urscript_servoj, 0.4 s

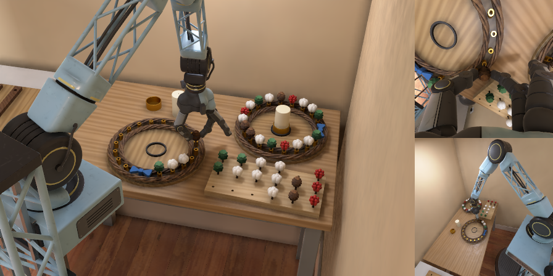R joints 11 46 16 112 -27 26 58, 659 25 105, -1 0 -100, 85 -53 -1, 23, tips 0 -23 175, 30 101 174, 0 23 177, -30 101 174. Torso joints 623. Base. Camera -499 -821 1271, 63 44 -64, 57 -82 1
servoj([0.1896, 0.8019, 0.2862, 1.9592, -0.4711, 0.4540, 1.0063])
rq_move(217)
set_thumb([0.000, -0.023, 0.175])
set_index([0.030, 0.101, 0.174])
set_middle([0.000, 0.023, 0.177])
set_ring([-0.030, 0.101, 0.174])
set_torso([0.623])
set_base([0.000, 0.000, 0.0000])

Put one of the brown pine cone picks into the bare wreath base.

servoj([0.1805, 0.8207, 0.2730, 1.9564, -0.4761, 0.4353, 1.0101])
rq_move(242)
set_thumb([0.000, -0.002, 0.167])
set_middle([0.000, -0.011, 0.162])
set_base([0.000, 0.000, 0.0001])
